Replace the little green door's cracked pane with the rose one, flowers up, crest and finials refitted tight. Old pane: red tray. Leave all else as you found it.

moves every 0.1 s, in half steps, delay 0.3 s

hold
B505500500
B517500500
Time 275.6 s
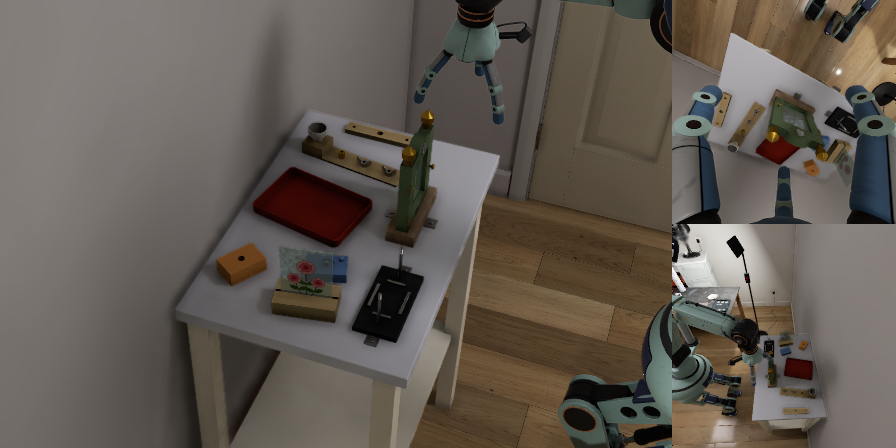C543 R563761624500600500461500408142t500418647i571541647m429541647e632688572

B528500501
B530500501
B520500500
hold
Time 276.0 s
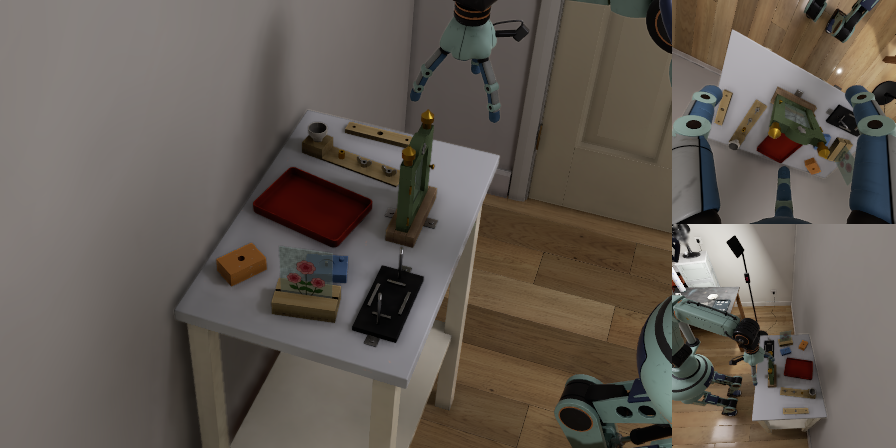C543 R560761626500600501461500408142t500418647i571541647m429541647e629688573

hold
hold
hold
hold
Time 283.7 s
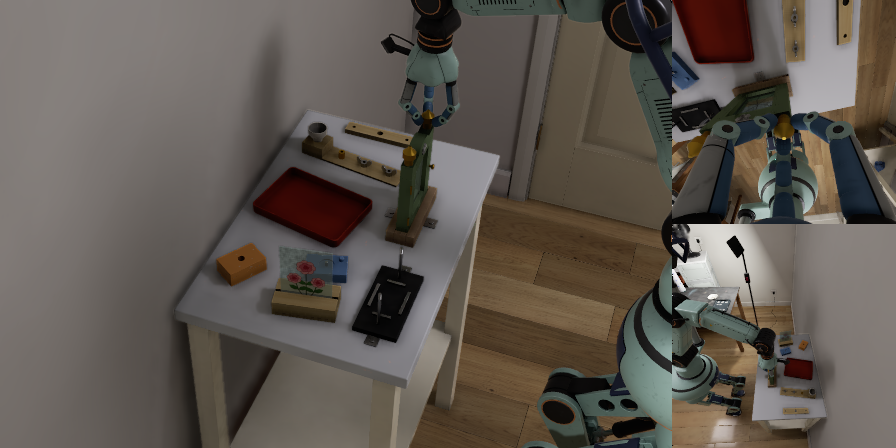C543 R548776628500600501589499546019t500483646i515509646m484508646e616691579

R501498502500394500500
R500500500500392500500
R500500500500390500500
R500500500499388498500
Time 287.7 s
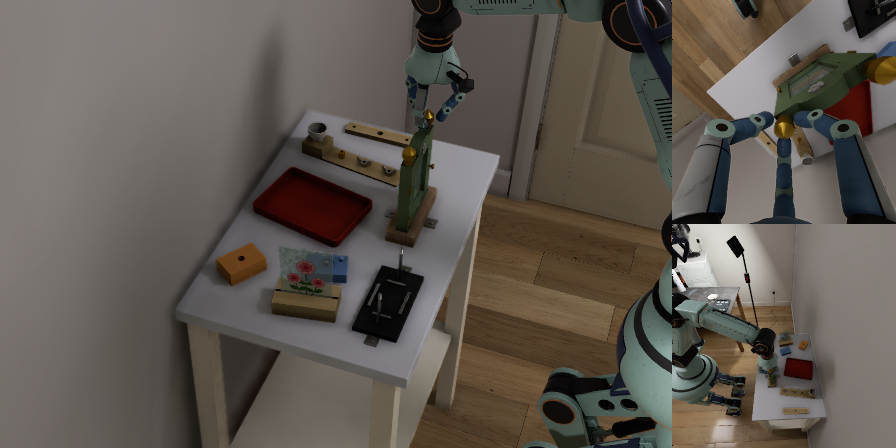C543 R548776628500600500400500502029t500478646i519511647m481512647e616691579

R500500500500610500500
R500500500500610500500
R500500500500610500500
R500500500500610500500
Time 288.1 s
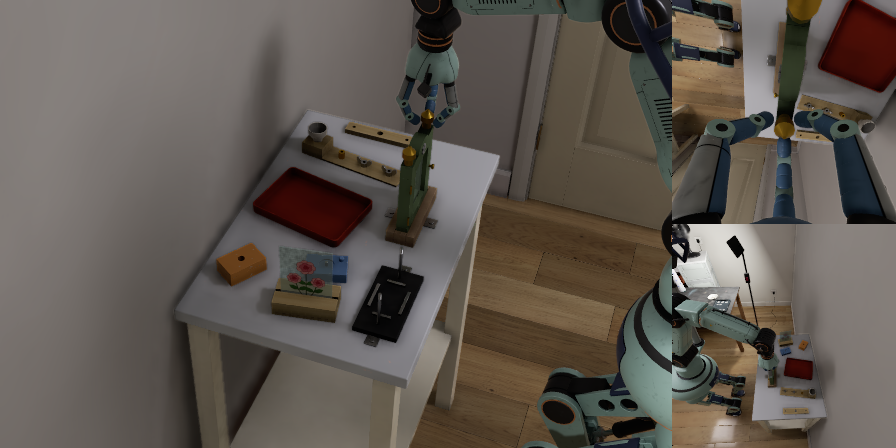C543 R548776628501600500435500576029t500478647i519511647m481512647e616691579

R500500500500612500500
R500500500500610500500
R500500500501612502500
R500500500501610502500
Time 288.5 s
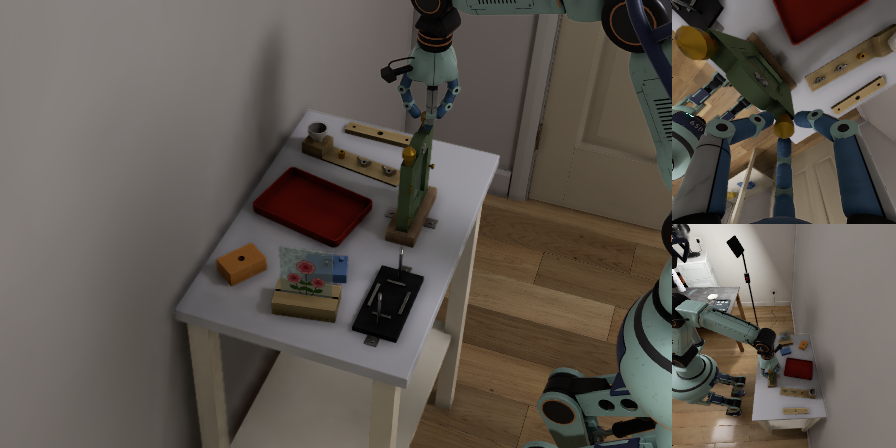C543 R548776628501600500512500599029t500478647i519511647m481512647e616691579

R500500500500610500500
R500500500500610500500
R500500500500608500500
R500500500500606500500t500505500i496498500m504497500
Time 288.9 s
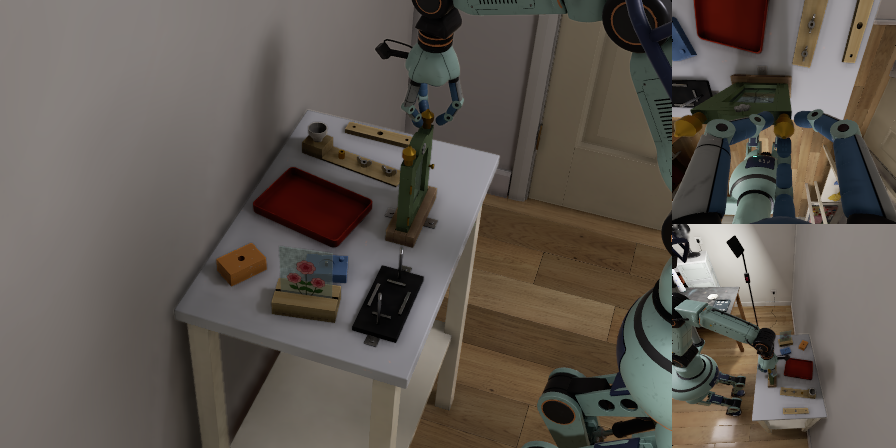C543 R548776628500600500582500557029t500478647i519511647m481512647e616691579

R500500500500594500500
R500500500500574500500t500505500i496498500m505497500
R500500500500542500500t500501500i496498500m505497500
Rt500502499i497498498m503498498
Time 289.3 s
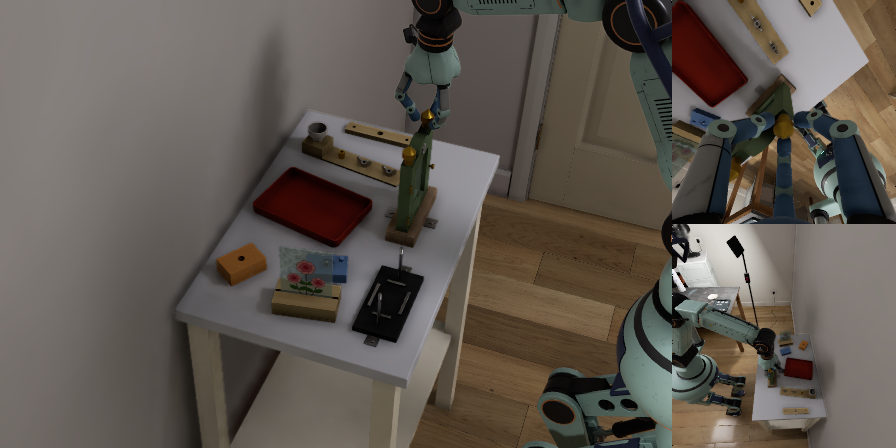C543 R548776628500600500598500481024t500480647i518510647m482510647e616691579

R500500500t500506497i492496496m507495495
Rt500510495i488494493m512493493
R500500500500494500500t500510495i487494493m512492493
R500498500500470500500i488494494
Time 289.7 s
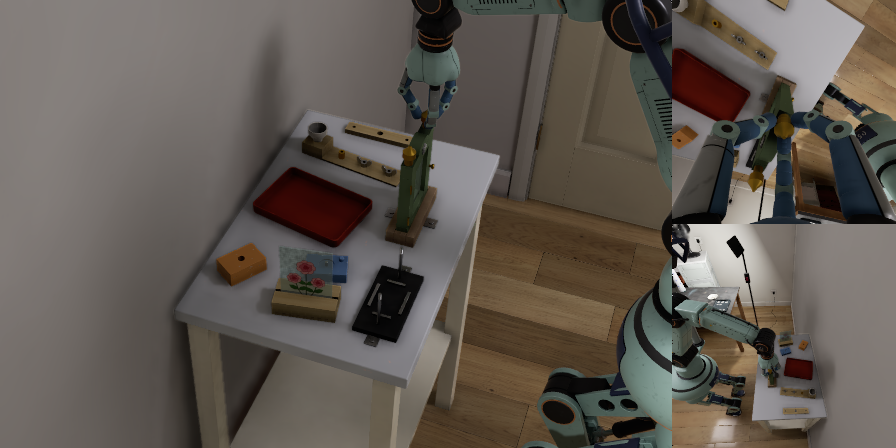C543 R548776628500600500590500456020t500482647i516508647m484509647e616691579

R500498500500440500500t500509496
R500498500500416500500m513494494
R500498500500398500500
R500498500500392500500
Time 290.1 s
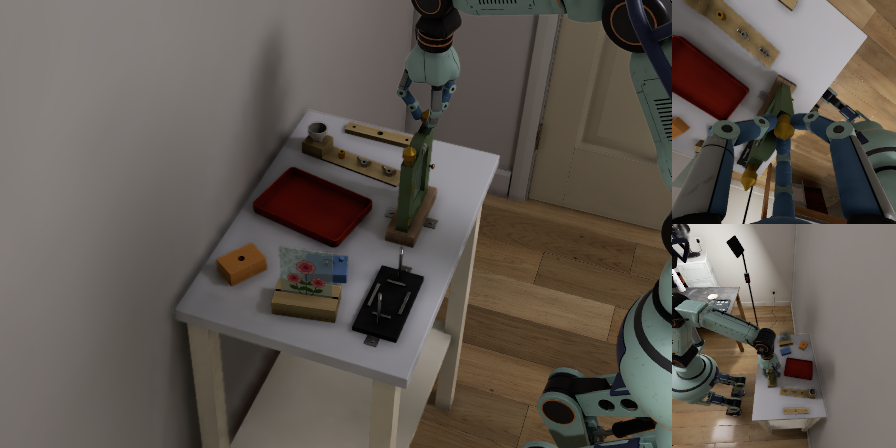C543 R548776628500600500596500471019t500483646i515509646m484508646e616691579

R500498500500390500500
R500498500500390500500
R501498502500390500500
R501498502500390500500
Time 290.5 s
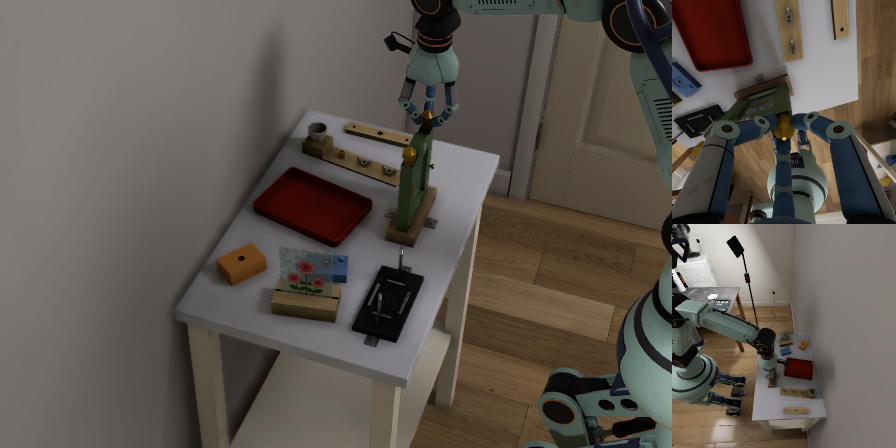C543 R548776628500600500589499545019t500483646i515509646m484508646e616691579

R500498500500390500500
R500498500500390500500
R500498500498390501500
R500498500498388501500
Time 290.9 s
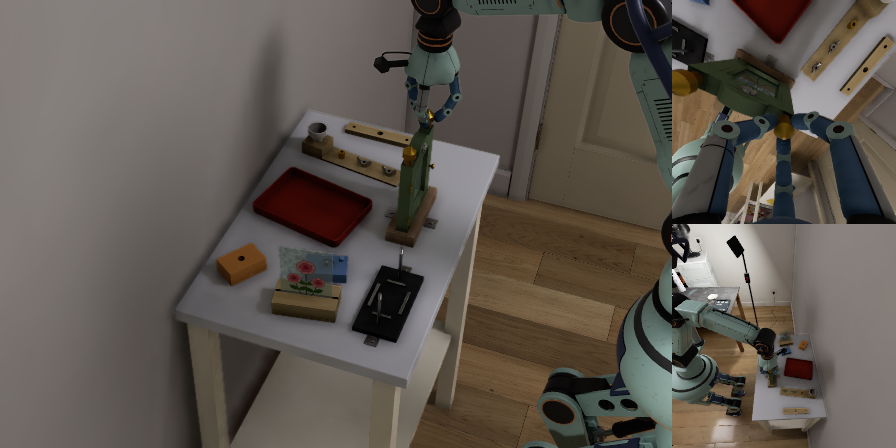C543 R548776628500600500526499596019t500483646i515509646m484508646e616691579

R501498502500388500500
R501498502502388499500
R500498500500390500500
R500498500500390500500
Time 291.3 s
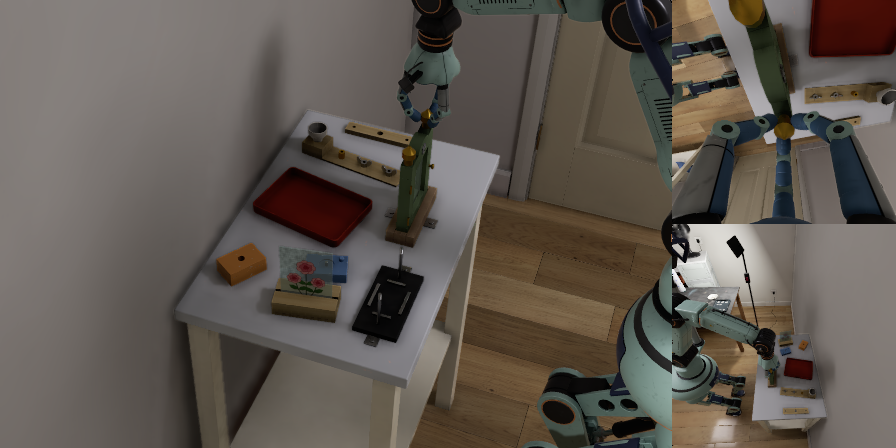C543 R548776628500600500447500585019t500483646i515509646m485508646e616691579

R500498500500390500500
R500498500500390500500i489492494
R500498500500388500500
R500498500500390500500
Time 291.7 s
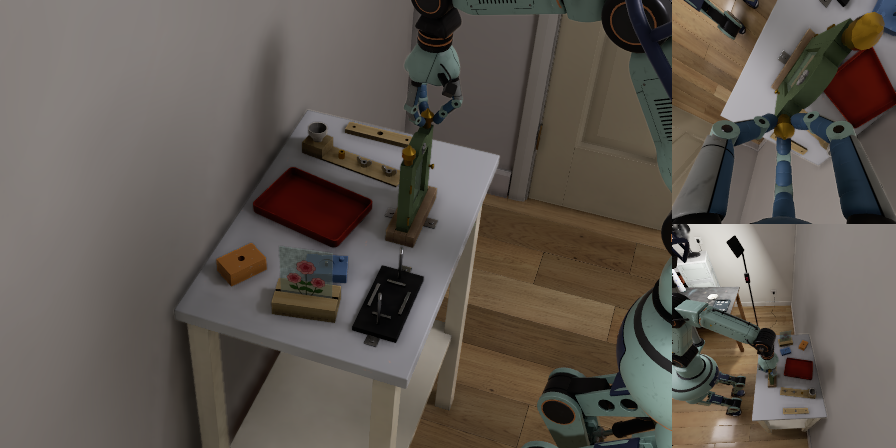C543 R548776628500600500402500517019t500483646i515509646m485508646e616691579

R502498499500390500500
R502498499500388500500
R500498500500390500500
R500500500500390500500
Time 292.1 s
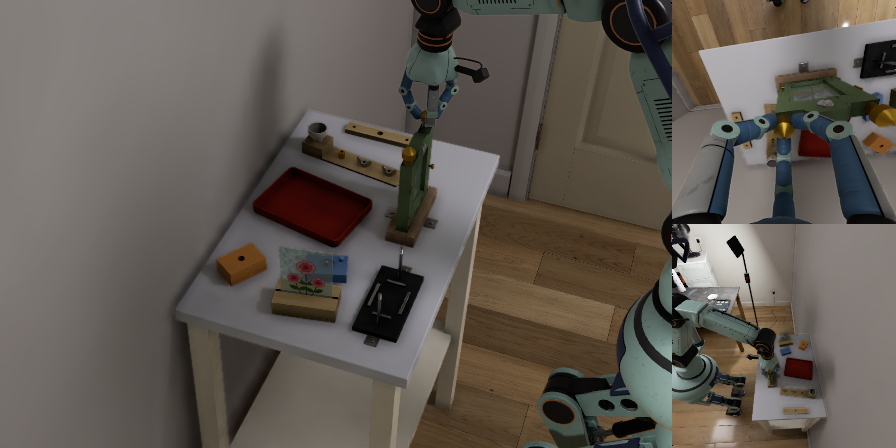C543 R548776628500600500421500438019t500483646i515509646m485508646e616691579

R500500500500390500500
R500498500500390500500
R500498500500392500500
R500498500500404500500
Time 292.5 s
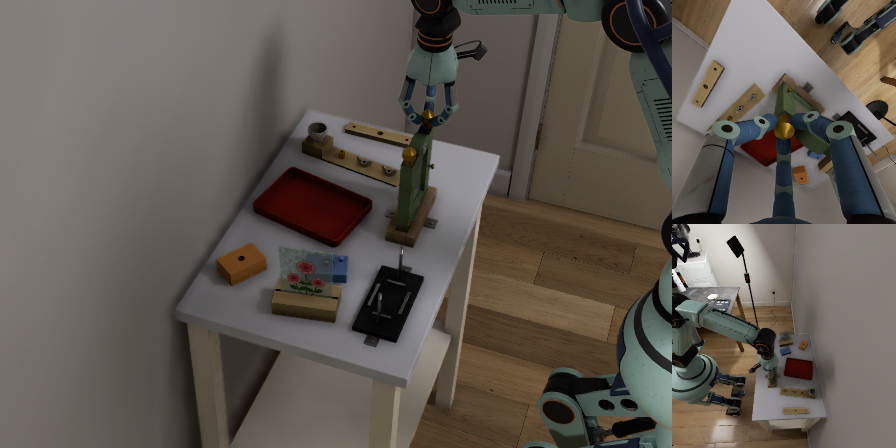C543 R548776628500600500492500400019t500483646i515508646m485508646e616691579

R500498500500424500500t500507497i492494496m510496495
R500500500501460502500t500502499i497498499m503499499
R503500500501494502500t500499500i501501500m499500500
R502498499500528500500t500497500i503502500m497501500
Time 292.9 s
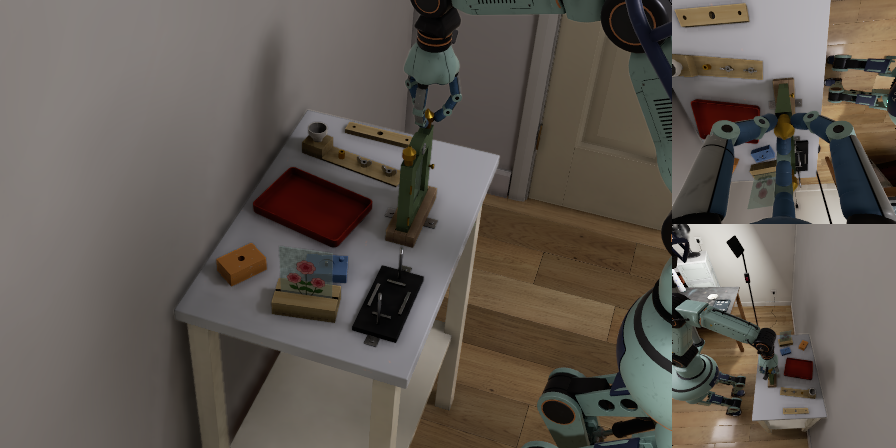C543 R548776628501600500563500422019t500483646i515508646m485509646e616691579

R500500500500558500500t500497500m497502500
R498500501500584500500
R500500500500604500500
R500500500500610500500t500499500m499501500
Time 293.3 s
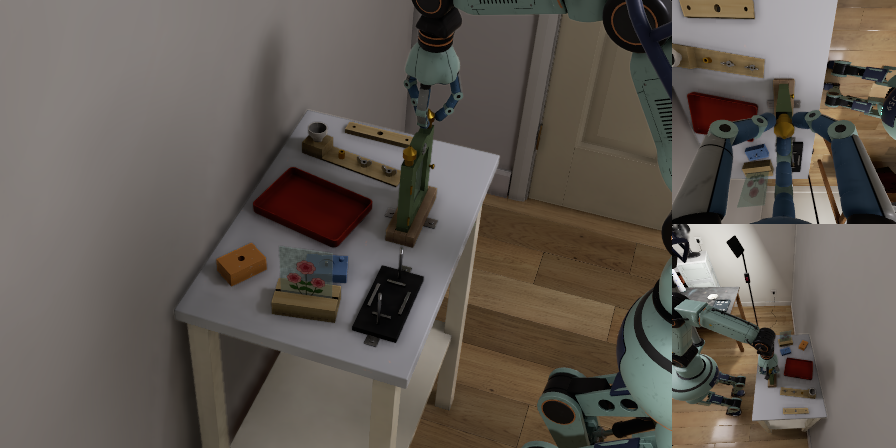C543 R548776628500600501559500420024t500480646i518510646m483509647e616691579

R500500500500610500500t500499500i501501500
R500500500500612500500
R500500500500610500500t500499500
R500500500500610500500
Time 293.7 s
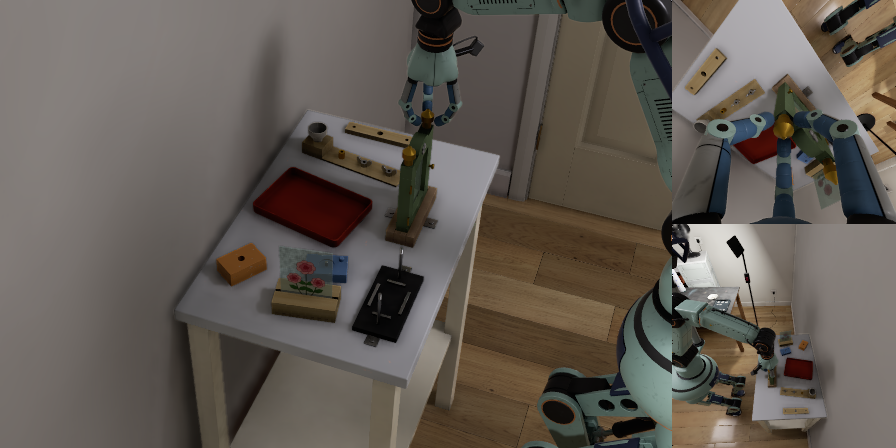C543 R548776628500600501487501401027t500478646i519511646m481511647e616691579

R500500500500612500500
R500500500500610500500
R500500500500608500500
R500500500498610501500
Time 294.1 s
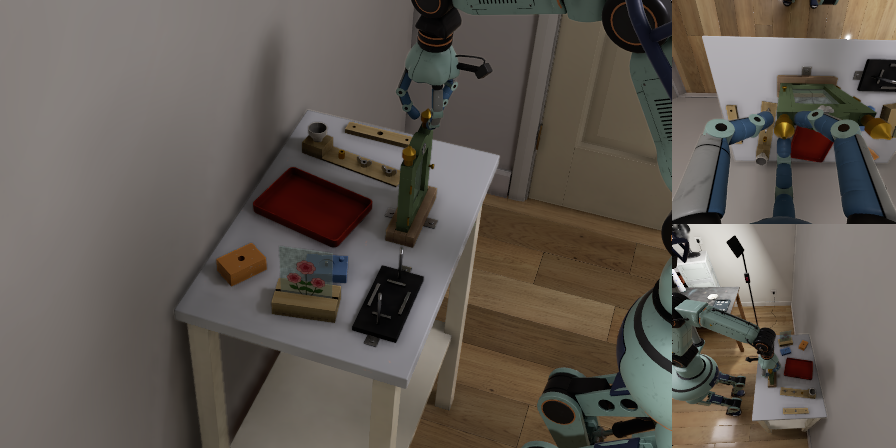C543 R548776628501600501417501444029t500477646i520511646m480511647e616691579

R500500500498612501500
R500500500500610500500
R500500500500610500500
R500500500500610500500
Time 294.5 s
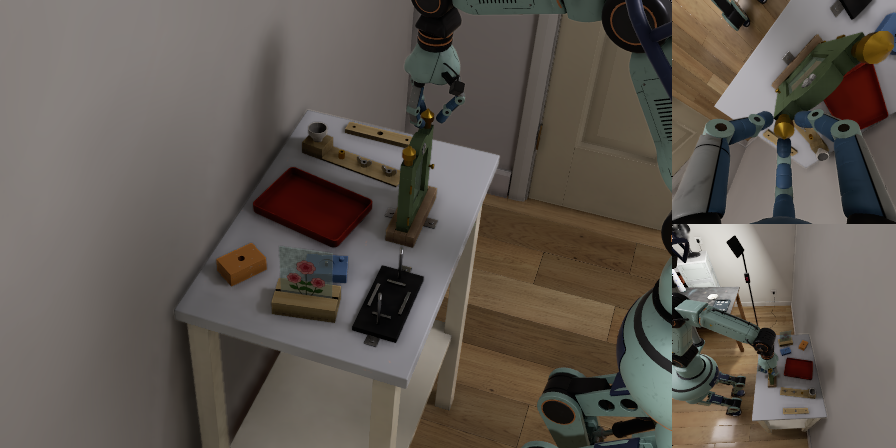C543 R548776628500600500403500523029t500477646i520511646m480511647e616691579

R500500500500610500500
R500500500500610500500
R500500500500612500500
R500500500500612500500
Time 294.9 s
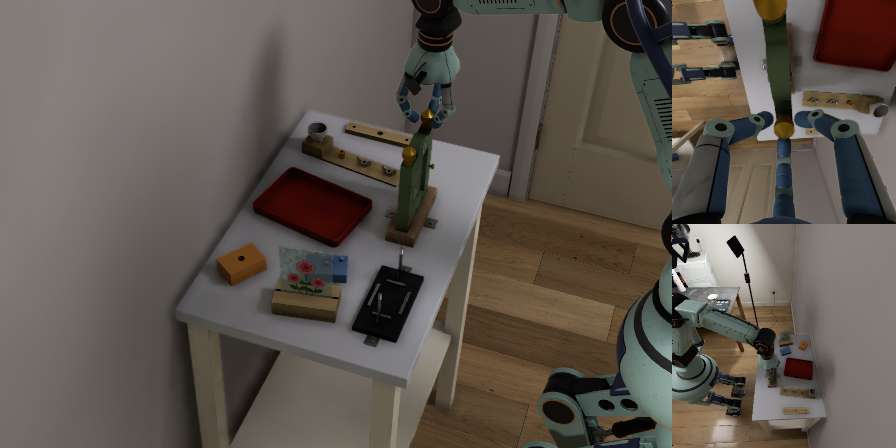C543 R548776628500600500451500587029t500477646i520511646m480511647e616691579

R500500500500608500500
R500500500500610500500
R500500500500612500500
R500500500500612500500
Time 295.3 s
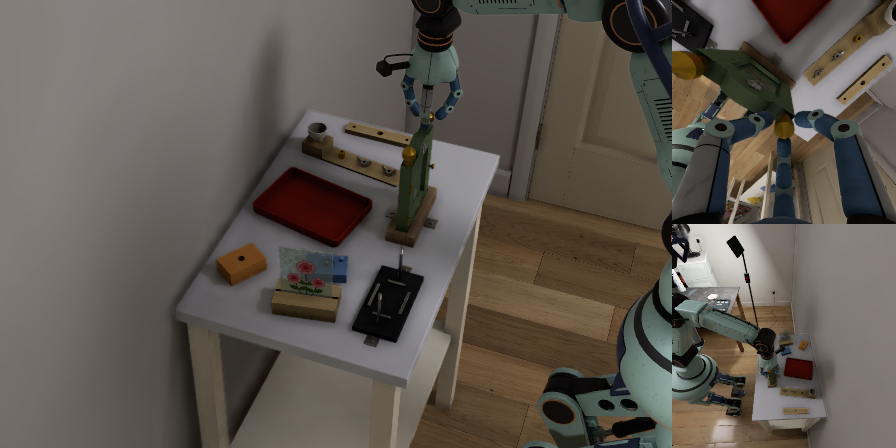C543 R548776628500600500532500595029t500477646i520511646m480511647e616691579

R500500500500610500500
R500500500500610500500
R500500500500608500500t500504500i496498500m505497500
R500500500502594499500
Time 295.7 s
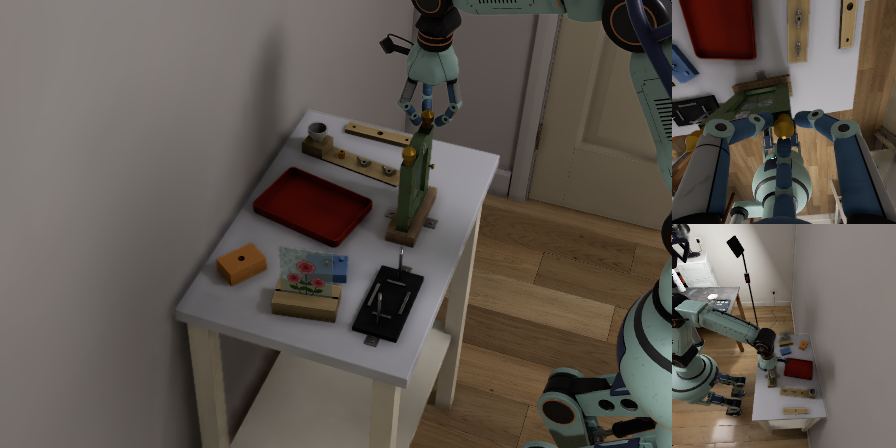C543 R548776628500600500592500540029t500477646i520511646m480511647e616691579

R500500500502574499500t500504500i496498500m505497500
R500500500500542500500t500504500i496497500
Rt500499500i496497500m500499499
Rt500502498i496498498m505496497
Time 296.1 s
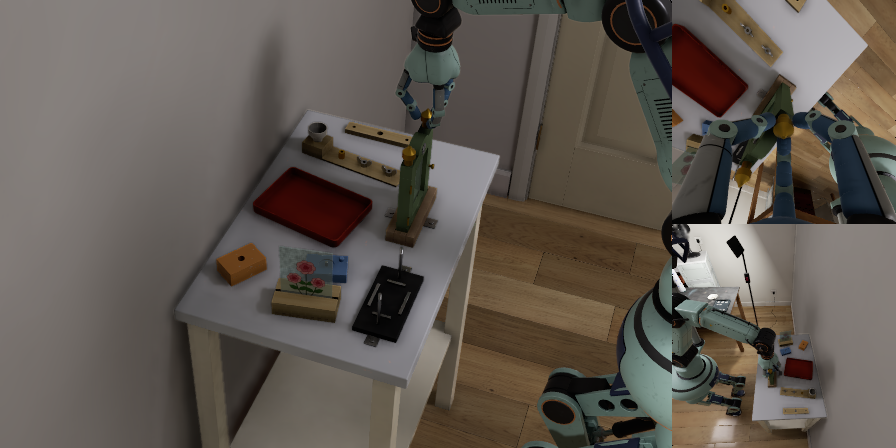C543 R548776628501600501594500467022t500480646i517510647m484510647e616691579

Rt500507497i493496496m509494495
Rt500508497i492496495m510494495
R500500500500494500500
R500500500500470500500
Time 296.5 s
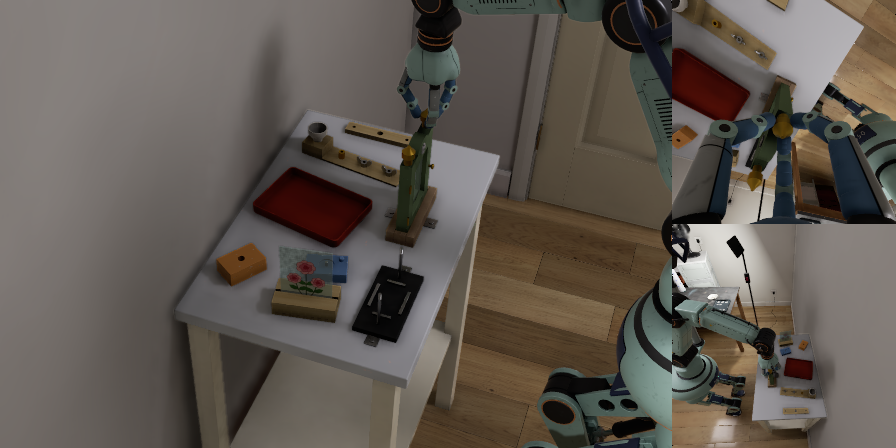C543 R548776628500600500590500456020t500480646i515508647m485509647e616691579

R500500500500440500500
R500500500500416500500
R500500500500398500500
R500500500500390500500t500508497i491494496m511493495
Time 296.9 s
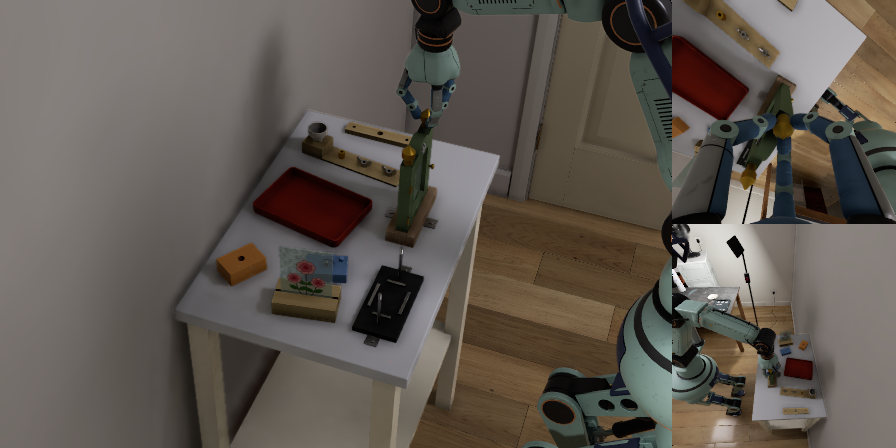C543 R548776628501600500596500471019t500482646i515509646m485509646e616691579

R500500500500390500500t500509496i490494495m512492494
R500500500500390500500i489493494m513492493
R499500498500390500500t500509496
R499498498500390500500
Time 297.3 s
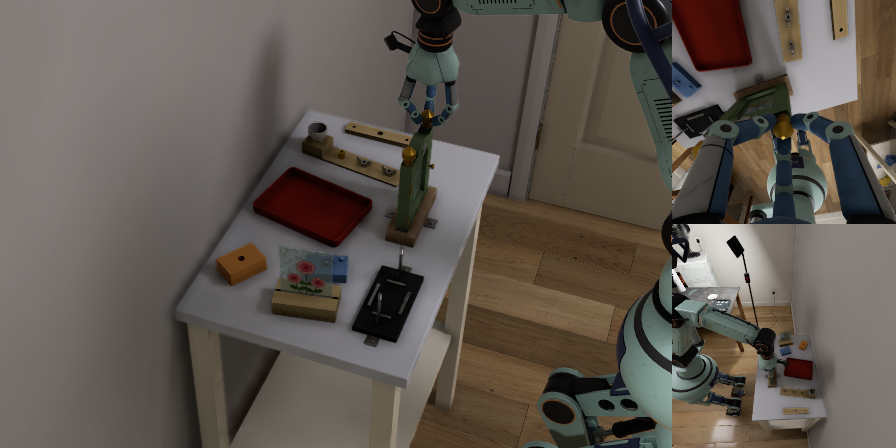C543 R548776628500600501589499545019t500482646i515509646m485509647e616691579

R500500500500390500500
R500500500500388500500
R502500499499390498500
R500500500499388498500
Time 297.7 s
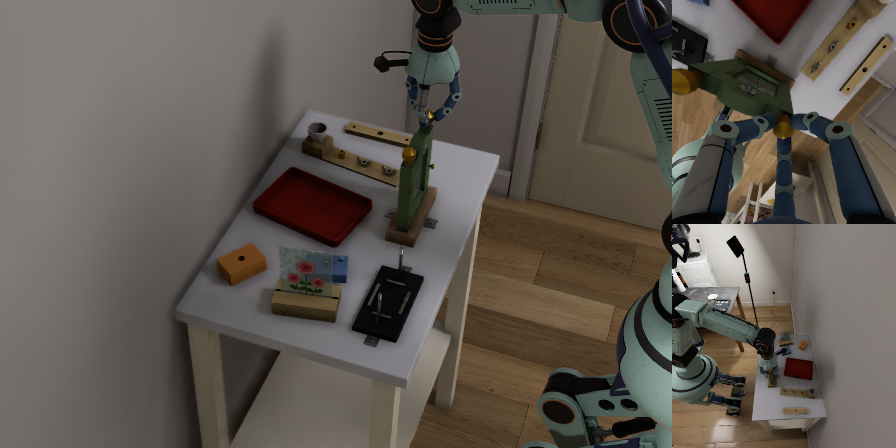C543 R548776628500600501526499596018t500482646i514509646m485509646e616691579

R500500500498390501500
R500500500498392501500
R500498500500390500500
R500500500500390500500
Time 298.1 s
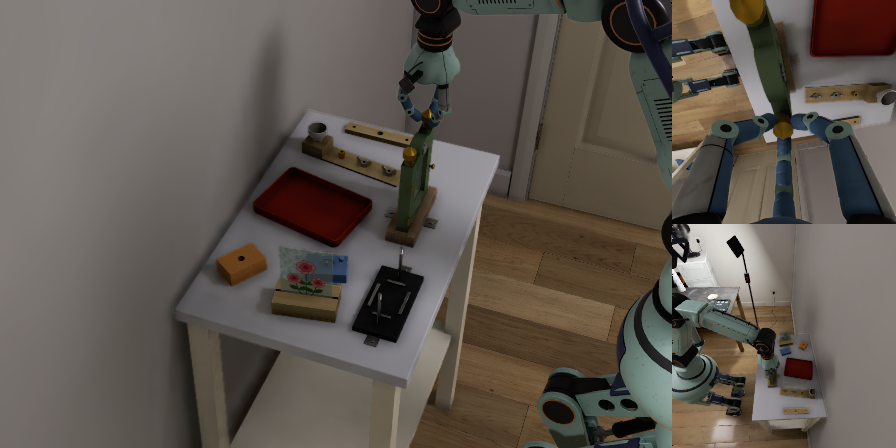C543 R548776628501600500446500584018t500482646i514509646m485509646e616691579

R500500500500388500500
R500498500500390500500
R500500500500390500500
R500500500500392500500
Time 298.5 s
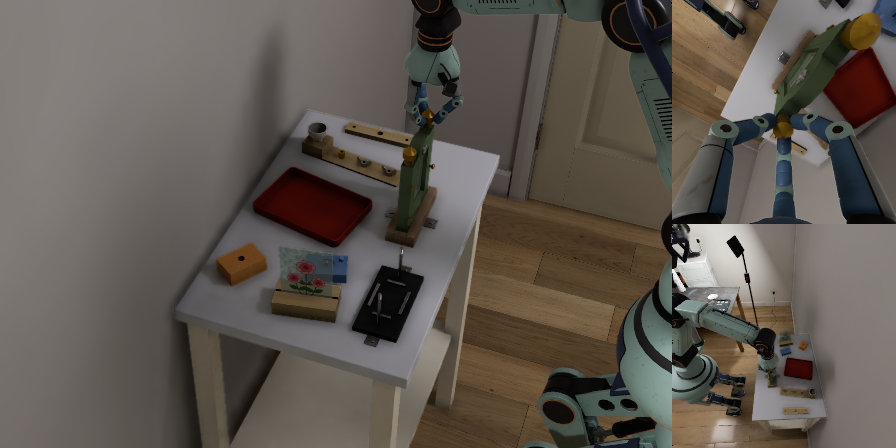C543 R548776628500600500401500517018t500482646i514509646m486509646e616691579

R501498502500390500500
R501500502500390500500
R500500500500388500500
R500500500500390500500
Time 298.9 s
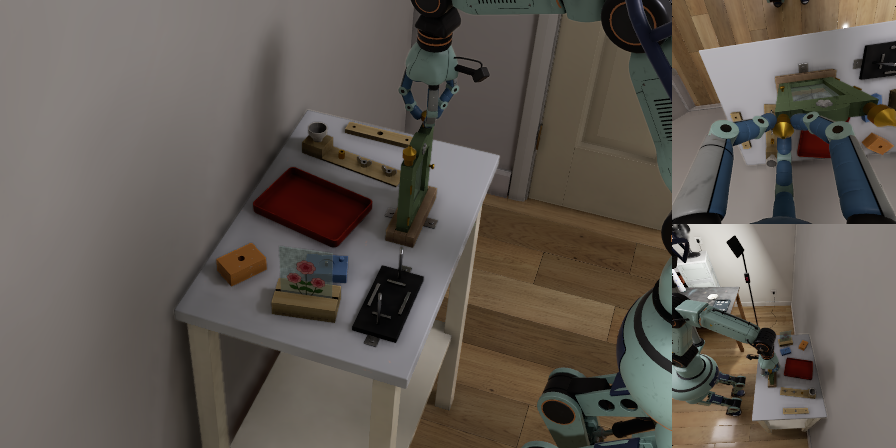C543 R548776628501600500421500439018t500482646i514509646m486509646e616691579

R500500500500390500500
R500500500500390500500i490493494m512492494
R500500500500394500500
R500500500501406502500
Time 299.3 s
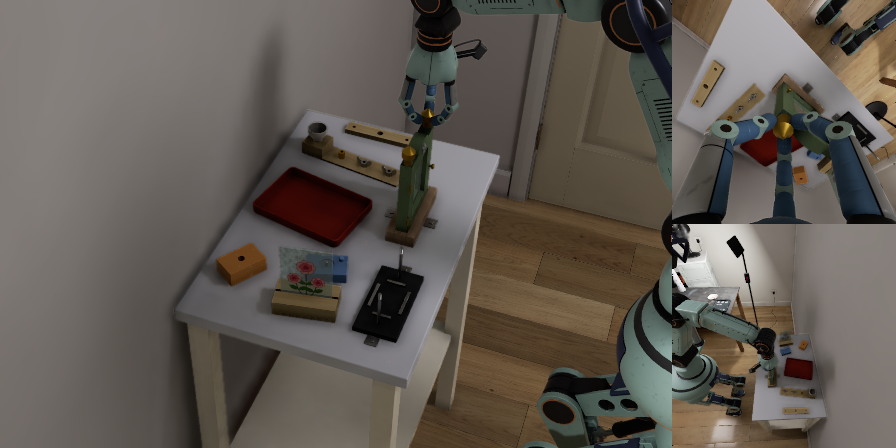C543 R548776628501600500493500400018t500482646i514508646m486509646e616691579

R500498500501424502500
R500496500500456500500
R500494500
R500496500500498500500t500508497i491494496m510493495
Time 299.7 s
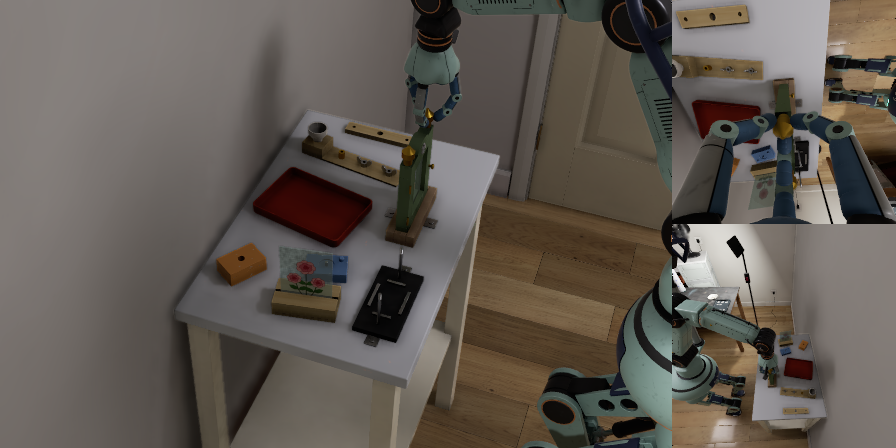C543 R548776628500600501562500422018t500482646i515508646m486509647e616691579

Rt500507497i493495496m508494496
hold
Ri493495496
R500498500
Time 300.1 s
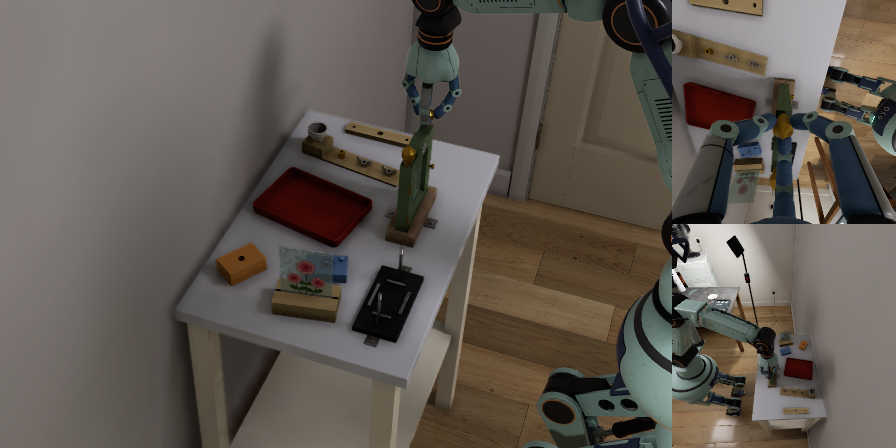C543 R548775628500600501572500430019t500482646i515508646m486509647e617691579

R500488500
R506478500500504500500
R520468501500518500500
R535466504500536500500
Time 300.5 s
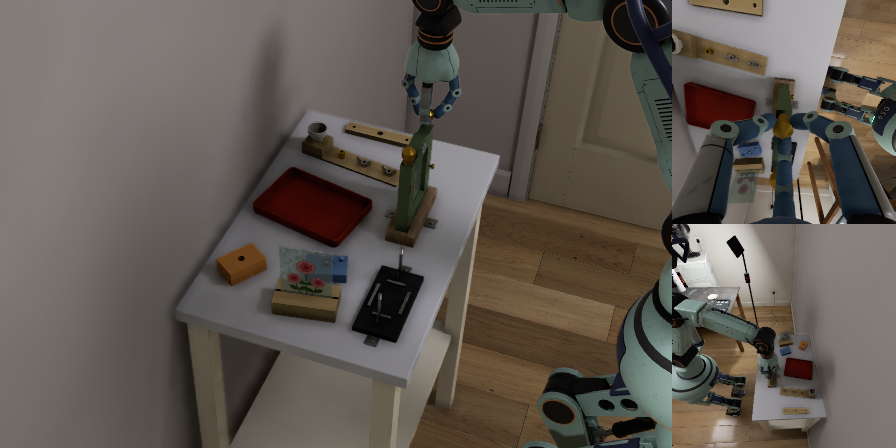C543 R548774628501600501572500430019t500481646i515508646m485509647e617691579

R548484506500560500500
R552508508500578500500
R546532507500586500500t500508496i492495496m509492495
R536548505499588498500t500509496i490494495m510492495
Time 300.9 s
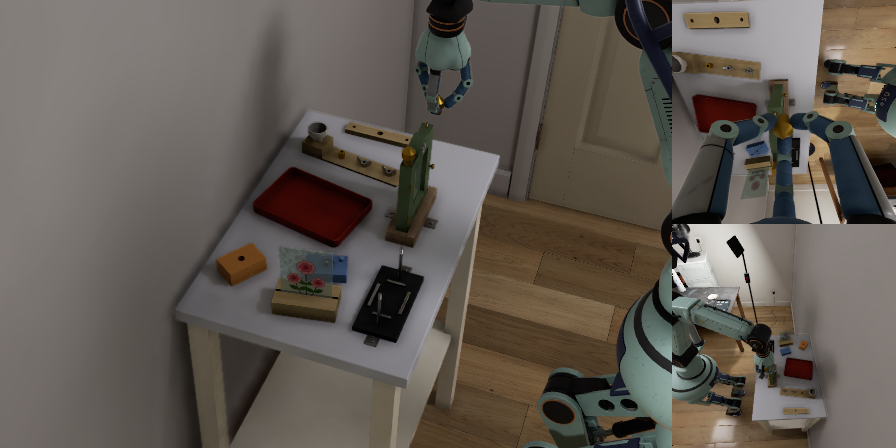C543 R553768628500600501556500417019t500481646i515508646m485509647e620689577

R528554505499590498500t500510496m511491494
R521556503502590499500
R517558501502590499500
R514560501500590500500
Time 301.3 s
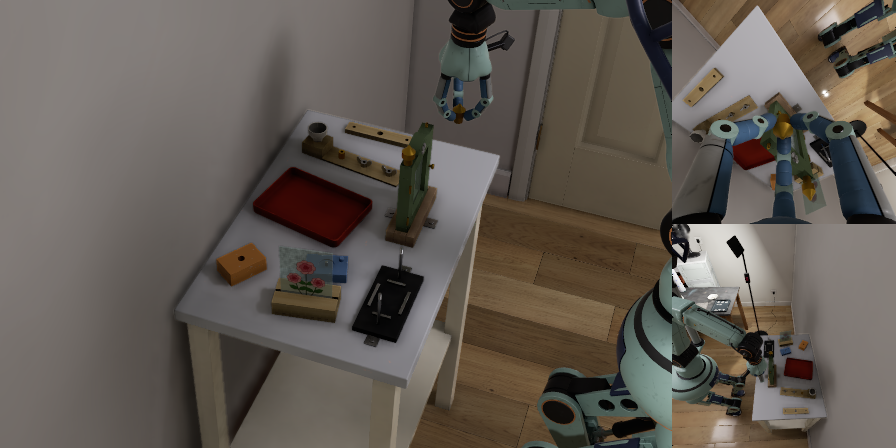C543 R563776630501600500494500400019t500482646i515508646m485508647e625687575

R510562502500588500500
R510562502500590500500
R507562502500592500500
R506562500500590500500
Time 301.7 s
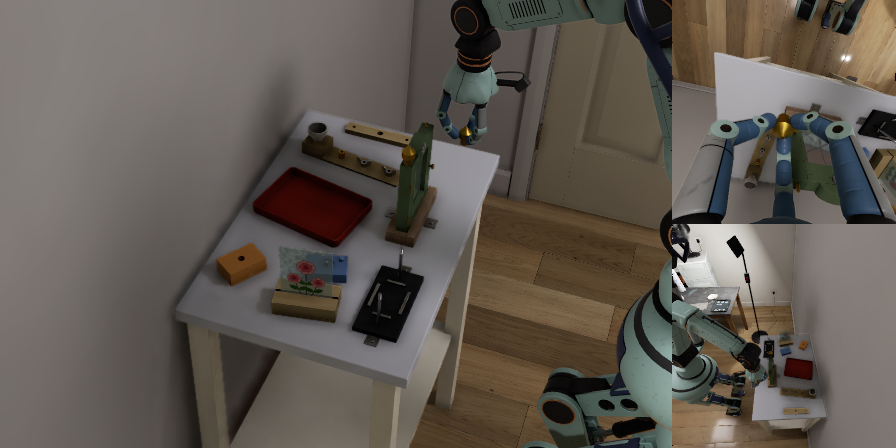C543 R566789630501600500433501426019t500482646i515508646m485508647e624687577

R503562500500582500500
R503562500502576499500
R503560500502554499500
R500558500501532502500
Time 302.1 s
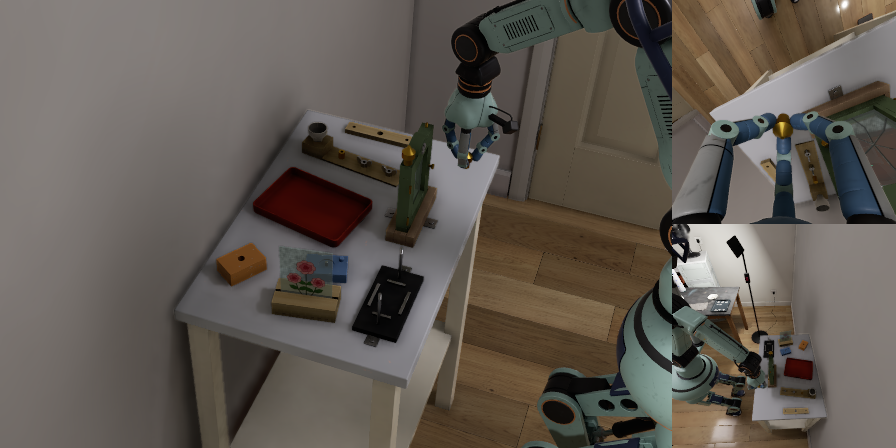C543 R568803630501600500401501484019t500482646i515508646m485508647e620690580

R500548500501516502500
R500534500
R500522500
R500514500
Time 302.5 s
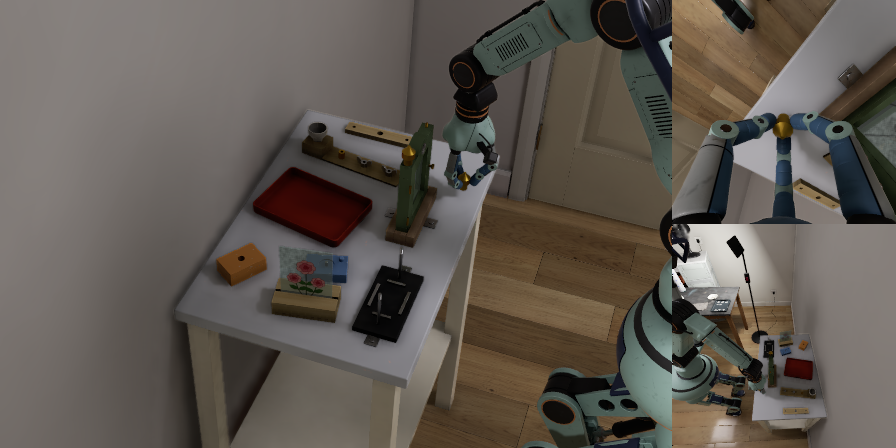C543 R568816630501600500402501520019t500482646i515508646m485508647e614694585

R501508502
hold
R500500500
hold
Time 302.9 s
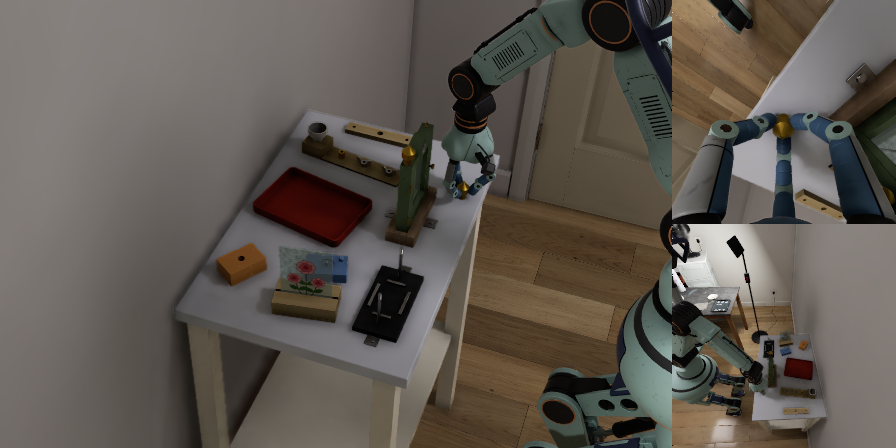C543 R568820630501600500402501520019t500482646i515508646m485508647e612696587

Rt500508496i493495496m509494495
Rt500503499i498498499m503498499
Rt500499500i501501500m499500500
Rt500497500i503502500m497501500
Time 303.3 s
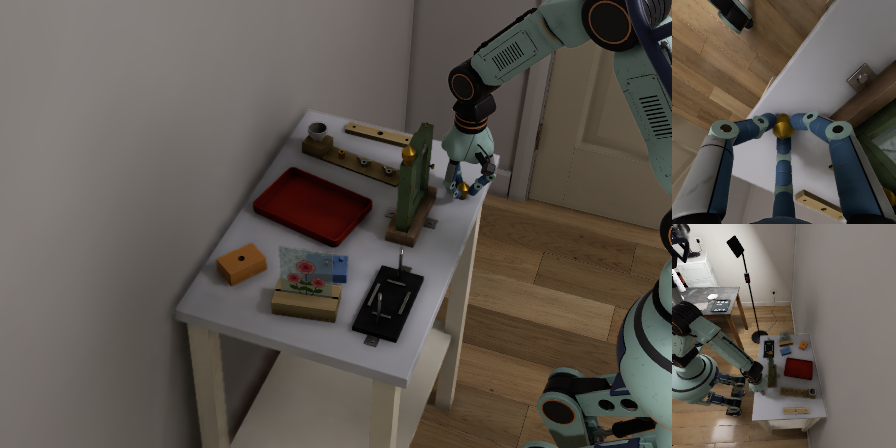C543 R568820630501600500402501520019t500482646i515508646m485508647e612696587

Rt500495500i504502500m496502500
Rt500495500i505503500m494503500
Rt500497500m496503500
hold
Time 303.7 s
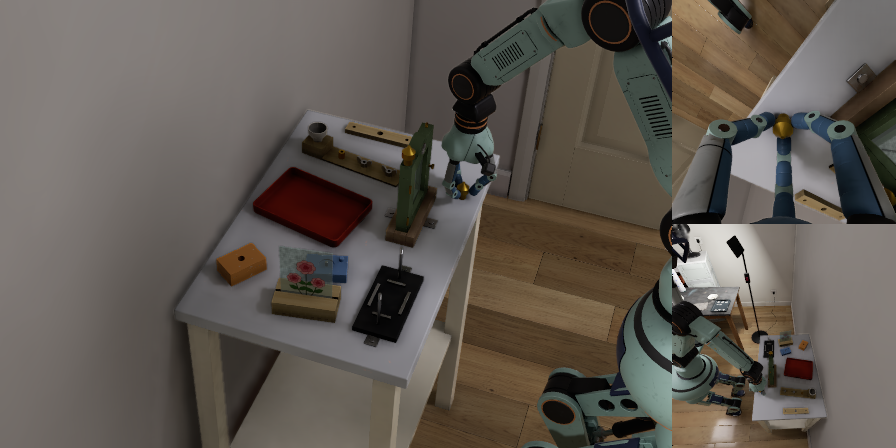C543 R568820630501600500402501520024t500479646i517510646m483509647e612696587

hold
hold
R500488500
R500474500
R502452499500506500500
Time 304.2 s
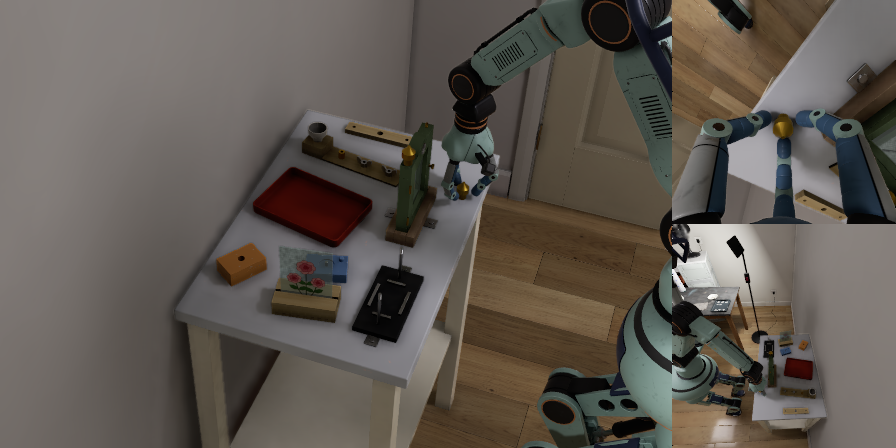C543 R568820630501600500402501520033t500475646i521512646m479512647e612696587

R499430498500514500500
R499416498500534500500
R497410497500558500500
R493408495500576500500
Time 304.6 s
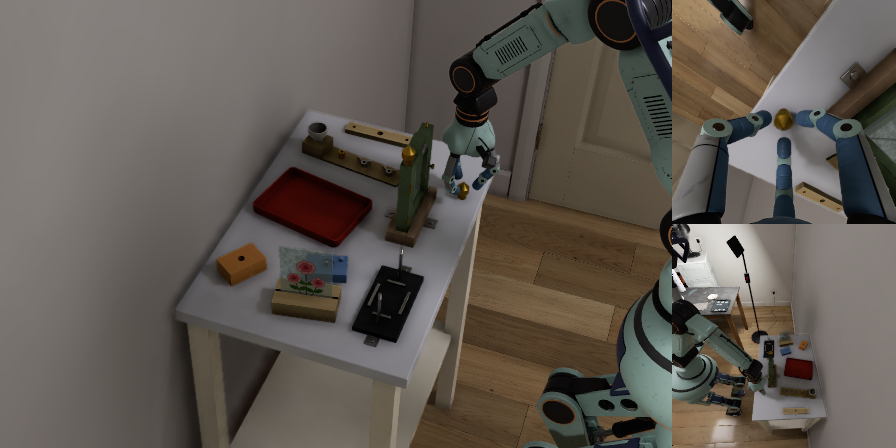C543 R568814630501600500402501522033t500475646i521512646m479513647e614694585

R492408494497586500500
R489408491497592500500
R489410488500592500500
R484410485500592500500
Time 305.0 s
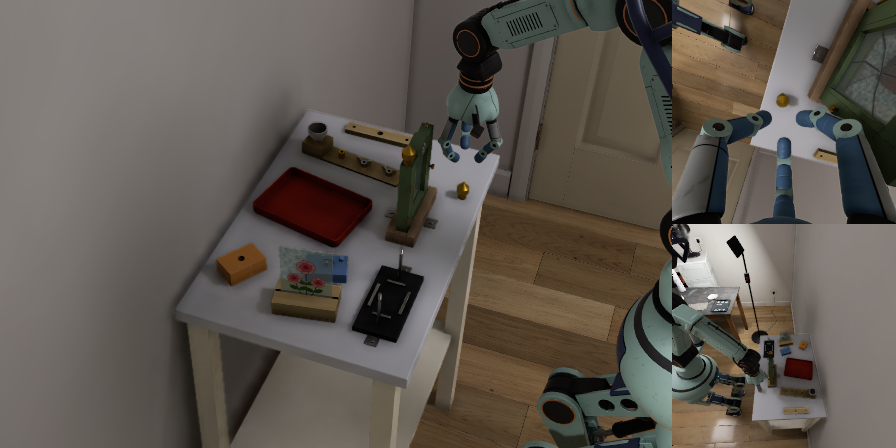C543 R567795629500600501419500558033t500475646i521512646m479513647e622688578

R480414480500590500500
R473416475500592500500
R469420471499592498500
R460428463499590498500
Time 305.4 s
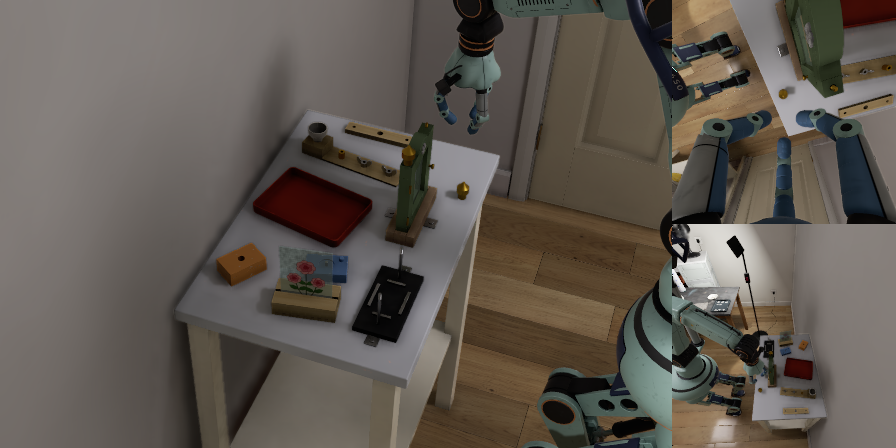C543 R565775627500600500474500597033t500475646i521512646m479513647e627685573

R452442454500590500500
R444464445500592500500
R439490442498592501500
R439520445498592501500
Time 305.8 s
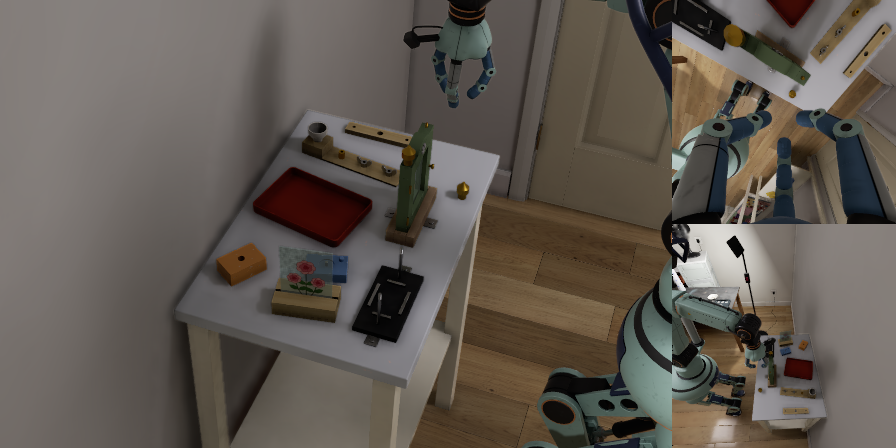C543 R558757620501600500542499591033t500475646i521512646m479513647e628685571

R444544448500592500500
R459560459500588500500
R471564472501580502500
R485552486500558503500
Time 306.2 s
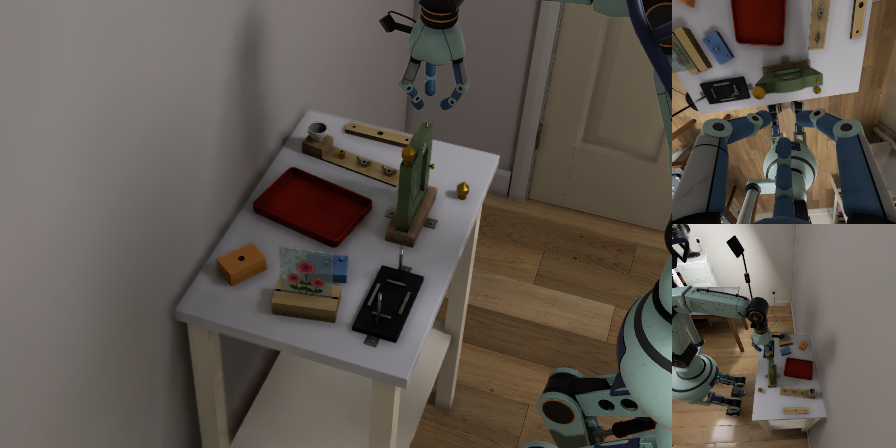C543 R545754608500600500590499543033t500475646i521512646m479513647e623687571

R495534497498536501500
R500516500500516500500
hold
hold
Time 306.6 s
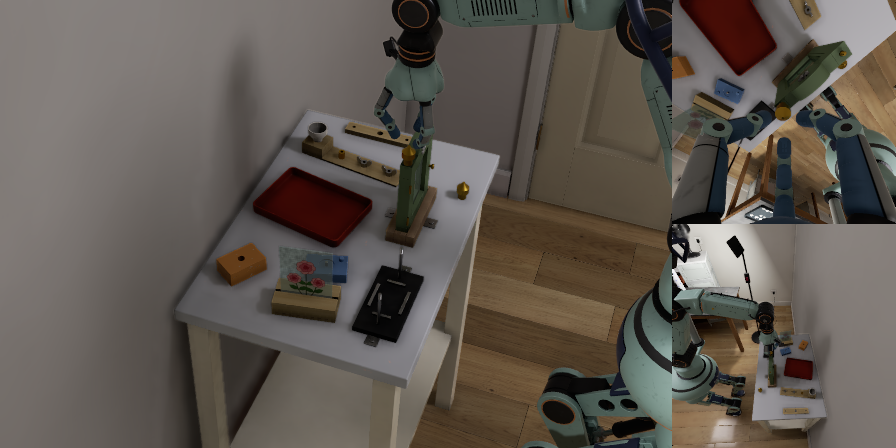C543 R538767602500600501599500487033t500475646i521512646m479513647e618689571

hold
R500504500
R500510500
R501520502
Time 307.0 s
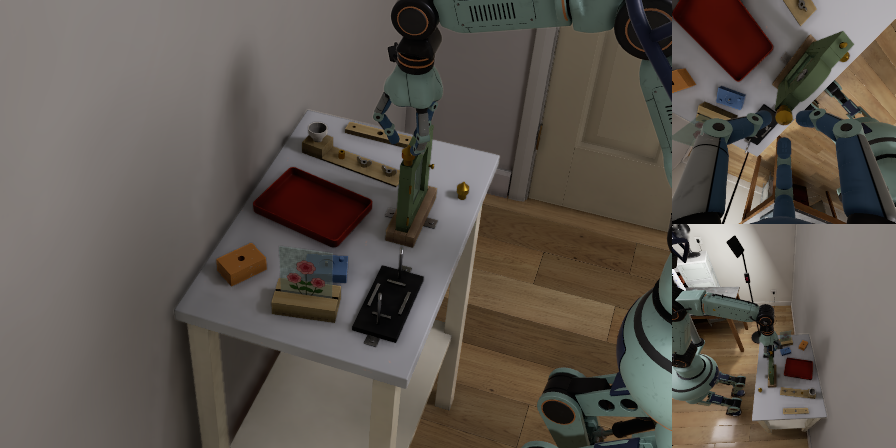C543 R538769602501600501598500480033t500475646i521512646m479513647e617689571

R501528502
R500526500
R500520500t500505500i497498500m505497499
R500512500
